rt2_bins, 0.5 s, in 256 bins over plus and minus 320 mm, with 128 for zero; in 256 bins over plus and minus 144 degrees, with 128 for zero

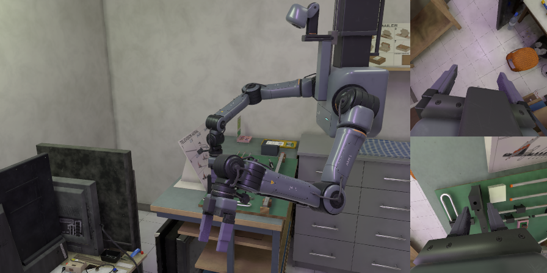R 552 -128 100, 0 0 -100, -25 -97 0, 40. L 524 622 243, 21 42 -88, 53 -81 -27, 94. Base. Camera 473 1399 769, 8 -96 -28, -100 -8 -2

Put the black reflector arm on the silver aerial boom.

0 128 128 122 128 128 128 255 128 128 128 128 128 128 0 128 128 128
